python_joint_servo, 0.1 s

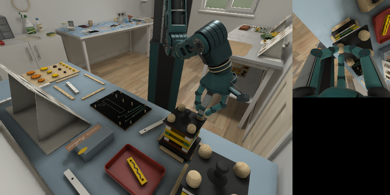R joints -21 22 96 32 -104 117, 467 188 165, 4 -12 -99, 8 -99 13, 18, tips 0 -16 152, 14 8 153, -16 10 154. Torso joints 798. Base. Camera 899 75 501, -80 -17 -58, -23 97 3
arm.servo_j([-0.366, 0.393, 1.671, 0.556, -1.817, 2.046])
arm.gripper.move(0.018)
arm.move_thumb(0.000, -0.016, 0.152)
arm.move_index(0.014, 0.008, 0.153)
arm.move_middle(-0.016, 0.010, 0.154)
torso.move(0.798)
base.move(0.000, 0.000, 0.000)

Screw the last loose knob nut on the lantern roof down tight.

arm.servo_j([-0.354, 0.445, 1.567, 0.626, -1.949, 1.815])
arm.gripper.move(0.016)
arm.move_thumb(0.000, -0.016, 0.153)
arm.move_middle(-0.014, 0.009, 0.153)
base.move(0.000, 0.000, 0.001)
